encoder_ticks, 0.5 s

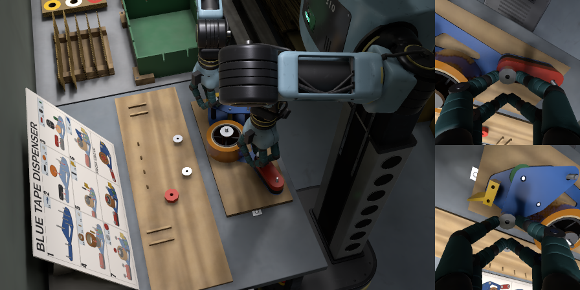R joints 59 53 -93 129 -126 78 144, 327 -143 90, 7 4 -100, -44 90 1, 18, tips 18 -17 130, 19 17 131, -19 5 127, -19 -7 127. L joints 105 -2 -139 126 -113 46 -112, 253 50 65, 8 4 -100, -44 90 0, 18, tips 19 17 130, 19 -17 131, -19 -5 126, -19 6 127. Torso joints 831. Base. Camera 525 728 1063, -15 -59 -79, -97 26 -1
2720,2655,993,3519,618,2936,3683,18,18,-17,130,19,17,131,-19,5,127,-19,-7,127,3244,2022,461,3482,765,2568,777,18,19,17,130,19,-17,131,-19,-5,126,-19,6,127,831,0,0,2048

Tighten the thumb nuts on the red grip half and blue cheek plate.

2695,2656,1017,3520,595,2961,3879,3,18,-3,125,19,-7,120,-19,-5,122,-19,2,122,3271,1988,447,3479,755,2523,612,3,18,2,124,19,7,120,-19,5,120,-19,-4,121,831,0,0,2048
